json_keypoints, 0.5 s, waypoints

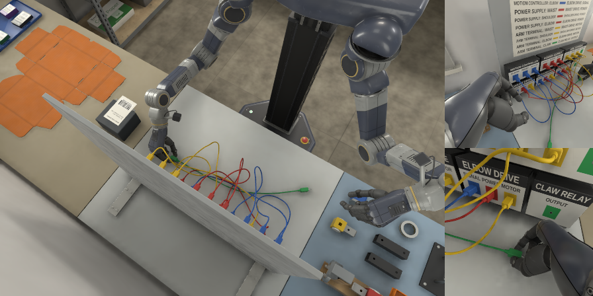R 526 -216 17, -1 45 -89, 100 1 0, 2, tips 15 35 124, 16 60 125, 7 44 69, -10 40 60, -21 40 55. L 422 361 271, -3 -61 -79, -95 25 -16, 11, tips 15 -28 124, 15 -65 125, 7 -43 74, -10 -40 66, -21 -39 59. Base. Camera 738 181 1056, -31 -23 -92, -54 84 -3
{"right": {"points": [526.7, -270.1, 123.5, 514.9, -215.9, 16.5, 536.9, -215.6, 16.5], "thumb": [15.3, 35.0, 124.0], "index": [16.1, 59.8, 125.2], "middle": [6.6, 44.2, 68.8], "ring": [-9.5, 39.8, 60.1], "little": [-21.2, 39.7, 54.7]}, "left": {"points": [424.9, 434.4, 366.1, 407.0, 364.6, 268.8, 436.6, 356.8, 274.0], "thumb": [14.8, -28.3, 124.3], "index": [15.1, -65.5, 125.3], "middle": [6.6, -43.1, 74.2], "ring": [-9.6, -40.3, 65.9], "little": [-21.1, -39.4, 59.3]}, "base": [0.0, 0.0, 0.000]}

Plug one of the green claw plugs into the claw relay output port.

{"right": {"points": [425.5, -329.1, 127.2, 415.0, -274.8, 20.3, 435.0, -274.6, 20.3], "thumb": [16.4, 43.5, 121.5], "index": [17.1, 51.8, 122.7], "middle": [6.7, 44.3, 64.1], "ring": [-9.5, 40.8, 57.1], "little": [-21.4, 41.3, 51.4]}, "left": {"points": [424.2, 433.8, 366.4, 406.5, 364.0, 269.1, 436.2, 356.3, 274.3], "thumb": [14.7, -28.4, 124.3], "index": [15.6, -64.7, 125.2], "middle": [6.5, -43.2, 73.6], "ring": [-9.6, -40.3, 65.7], "little": [-21.7, -39.5, 59.2]}, "base": [-0.1, 0.0, 0.000]}
